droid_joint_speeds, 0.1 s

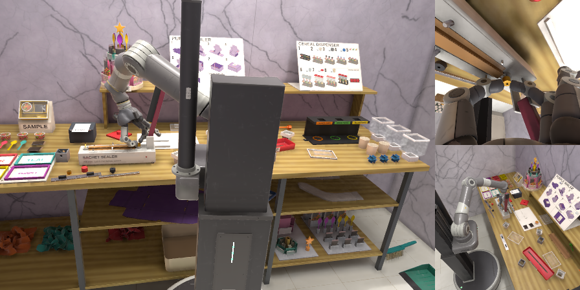R joints -74 57 -43 81 1 85 43, 471 384 89, -8 -33 -94, 78 -61 14, 10, tips 0 -19 158, 30 107 171, 0 15 161, -30 105 172. Torso joints 734. Base. Camera -1008 149 739, 91 -8 -40, -6 -100 7

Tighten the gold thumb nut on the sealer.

[-0.02, -0.02, 0.02, 0.04, -0.03, -0.06, -0.07, 1.00, 0.000, -0.035, 0.015, 0.000, 0.000, 0.000, 0.000, 0.060, 0.030, 0.000, 0.011, -0.005, 0.001, 0.000, 0.000, 0.00]
